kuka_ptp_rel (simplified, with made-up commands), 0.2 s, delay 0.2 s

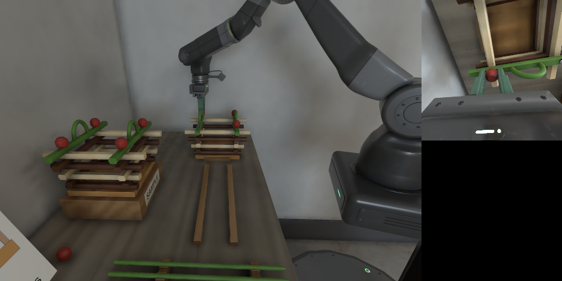R joints 14 56 57 0 68 154, 667 -218 145, 0 0 -100, -21 98 0, 24. Torso joints 428. Base. Camera 331 597 397, 31 -86 -40, -94 -34 -1

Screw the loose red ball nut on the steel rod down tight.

PTP_REL {A1 0.03, A2 0.16, A3 -0.34, A4 0.13, A5 0.47, A6 0.23}
GRIP(13.9)
